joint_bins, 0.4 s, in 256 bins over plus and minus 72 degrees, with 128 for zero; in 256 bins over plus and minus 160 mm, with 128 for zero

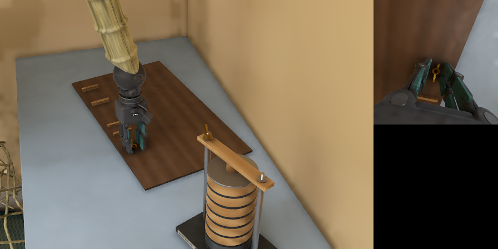R joints 132 -4 13 119 -27 -15 104, 608 -88 32, -1 0 -100, -91 -41 1, 30. Torso joints 603. Base. Camera 693 -1276 942, 5 81 -58, 100 -6 0

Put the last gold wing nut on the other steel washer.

127 128 128 128 128 128 128 0 128 128 128 128
